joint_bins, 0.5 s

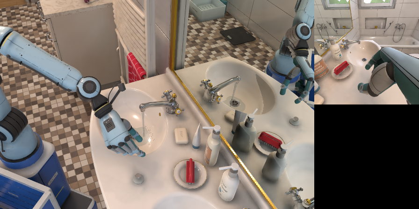R joints 84 -5 10 114 118 -26 -56, 259 -636 989, 25 -52 -82, -84 -53 8, 30, tips 18 22 148, 18 89 149, 7 52 88, -12 48 79, -25 46 71. Camera -301 -926 1822, 66 26 -71, 38 -93 0

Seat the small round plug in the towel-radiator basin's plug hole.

144 132 143 130 112 140 156 61 128 129 128 128 126 128 129 128 128 127 128 128 129 128 128
